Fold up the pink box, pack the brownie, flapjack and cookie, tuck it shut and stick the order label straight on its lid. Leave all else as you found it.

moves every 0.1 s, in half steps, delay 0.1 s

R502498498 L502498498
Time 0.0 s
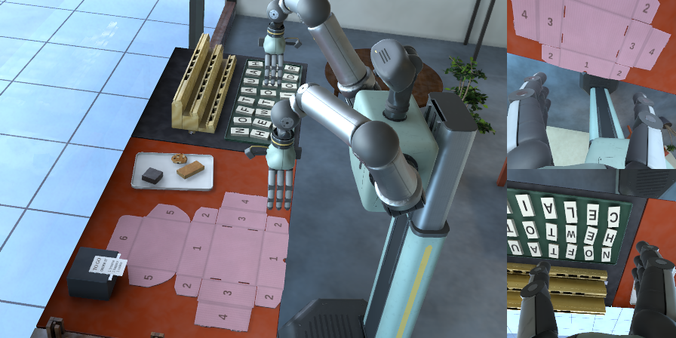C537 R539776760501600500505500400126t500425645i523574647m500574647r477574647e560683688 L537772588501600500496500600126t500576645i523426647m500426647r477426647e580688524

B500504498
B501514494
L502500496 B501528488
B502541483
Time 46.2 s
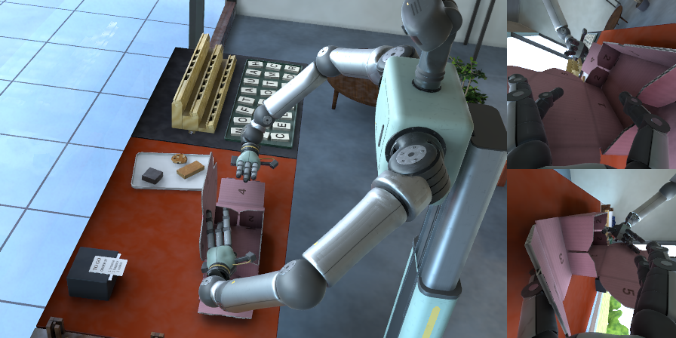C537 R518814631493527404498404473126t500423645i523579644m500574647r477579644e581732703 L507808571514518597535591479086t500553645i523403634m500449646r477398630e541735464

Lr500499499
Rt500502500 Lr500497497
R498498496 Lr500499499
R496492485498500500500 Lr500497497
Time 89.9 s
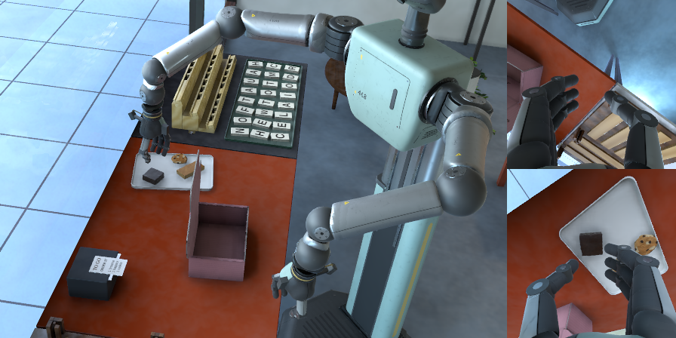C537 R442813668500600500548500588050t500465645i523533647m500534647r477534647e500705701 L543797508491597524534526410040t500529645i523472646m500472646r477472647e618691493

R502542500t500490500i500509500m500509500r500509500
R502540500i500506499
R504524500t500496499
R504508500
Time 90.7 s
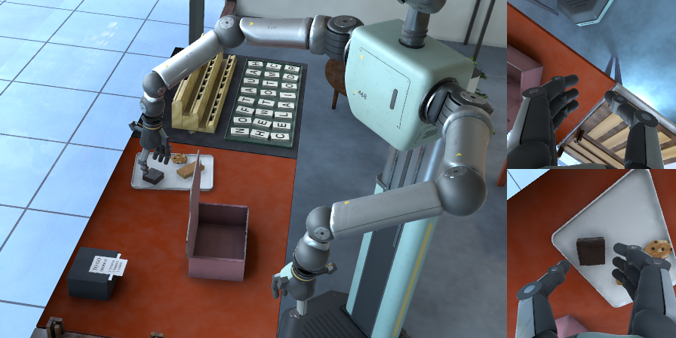C537 R442823668500600500548500588066t500457645i523541646m500541647r477540647e500711697 L543797508491597524534526410040t500529645i523472646m500472646r477472647e618691493

R504556500
R502532500
R504512500
hold
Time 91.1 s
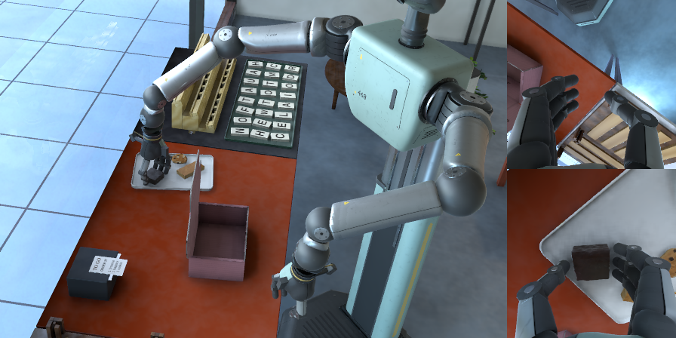C537 R442832667500600500548500588066t500457645i523541646m500541647r477540647e500717693 L543797508491597524534526410040t500529645i523472646m500472646r477472647e618691493

hold
R502498500t500502500i500498500m500498499r500498500
Rt500505500i500495500m500495499r500495500
Rm500495500
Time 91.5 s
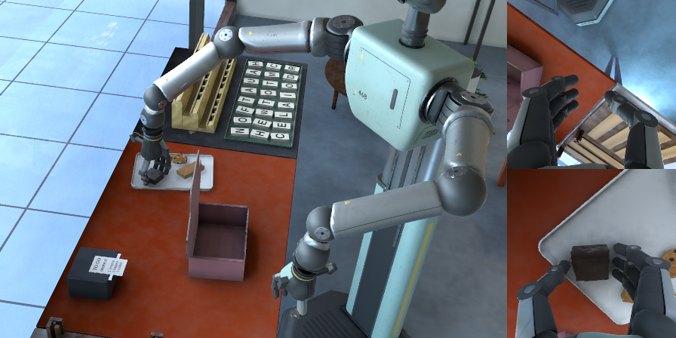C537 R442832668500600500548500588062t500458645i523539646m500539646r477539647e500717693 L543797508491597524534526410040t500529645i523472646m500472646r477472647e618691493

Rt500505500i500495500m500495500r500495500
Rt500505500i500495500m500495500r500495500
Rt500505500i500495500m500495500r500495500
Rt500505500i500495500m500495500r500495500
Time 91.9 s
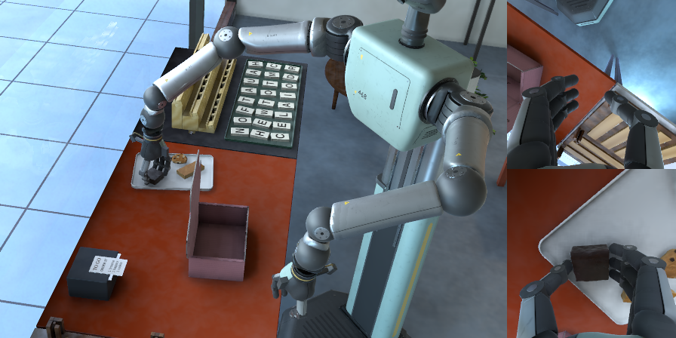C537 R442832668500600500548500588052t500463645i523533647m500533647r477533647e500717693 L543797508491597524534526410040t500529645i523472646m500472646r477472647e618691493

Rt500499500i500499500m500501500r500495500
Rt500502500m500499500r500499500
Rt500503500
Rt500504500i500499500
hold
Ri500498500m500498500r500499500
Rr500498500
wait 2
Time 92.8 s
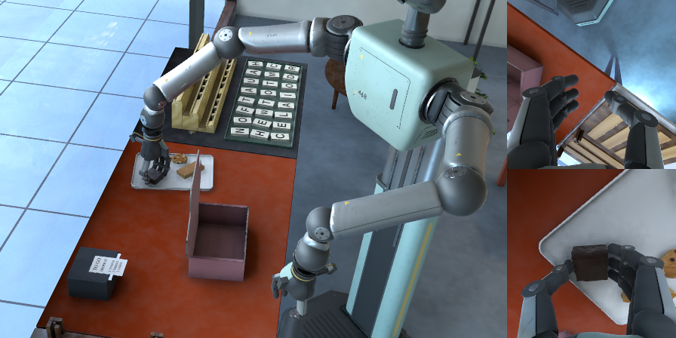C537 R442832668500600500548500588049t500465645i523532647m500532647r477532647e500717693 L543797508491597524534526410040t500529645i523472646m500472646r477472647e618691493

R504486500
R504468500
R502426500
R506390501t500503500i500498500m500498500
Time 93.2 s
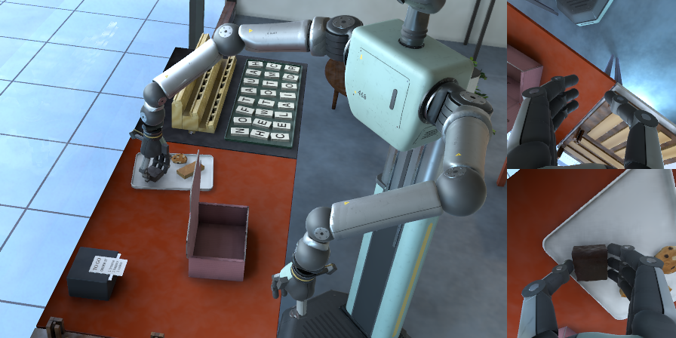C537 R442824668500600500548500588049t500465645i523532647m500532647r477531647e500712697 L543797508491597524534526410040t500529645i523472646m500472646r477472647e618691493

R521388496500504500500
R543408493500508500500r500498500
R578446485500516500500t500503499i500498499m500498499r500497499
R603482480498522502500t500502500i500499500m500498500r500498500
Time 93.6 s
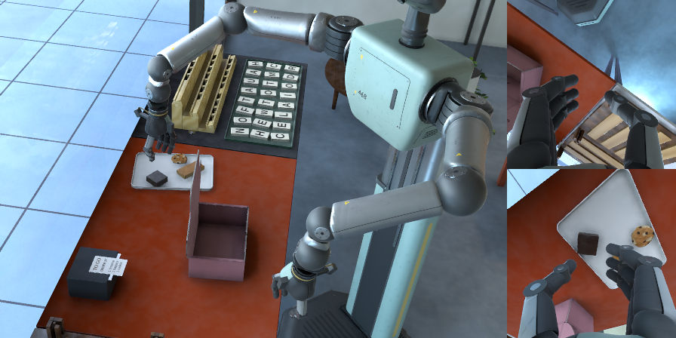C537 R451805666499600500553501585044t500468645i523530646m500530647r477530647e504702710 L543797508491597524534526410040t500529645i523472646m500472646r477472647e618691493

R574496485t500505500i500496500m500495500r500495500
R527498495500504500500i500496500r500495500
R504500498t500505500i500495500m500495500r500495500
R500502498500500498500t500505500i500495500m500495500r500495500
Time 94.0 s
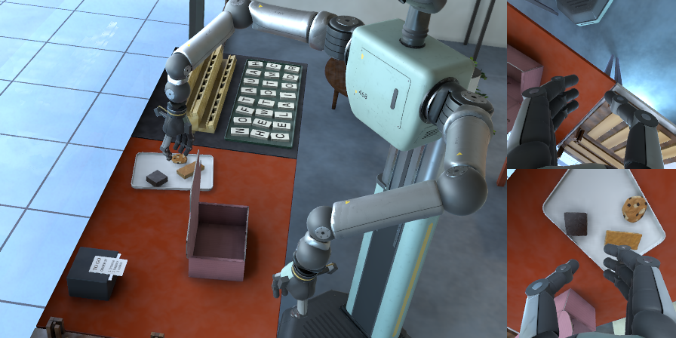C537 R461805664498600499559502581035t500472645i523526646m500525647r477525647e506702716 L543797508491597524534526410040t500529645i523472646m500472646r477472647e618691493

R502500500t500505500i500496500m500495500r500495500
Rt500505500i500496500m500495500r500495500e497496494
Rt500505500i500496500m500495500r500495500
Rt500505500i500496500m500495500r500495500
